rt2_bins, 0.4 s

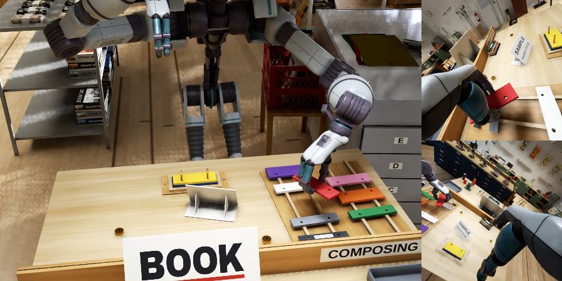R 621 -268 497, 0 0 -100, 100 0 0, 119, tips 21 -14 152, 30 130 154, 6 130 155. L 934 148 133, 0 2 -100, -48 88 1, 43, tips 21 -26 153, 30 -89 154, 6 -90 154. Base. Camera 2137 -360 1022, -85 14 -50, 17 99 -2

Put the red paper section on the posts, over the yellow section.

0 128 128 128 128 128 128 0 128 128 128 128 128 128 128 128 128 84 69 135 127 128 27 194 128 128 128 128 128 128 128 128 128 128 128 128
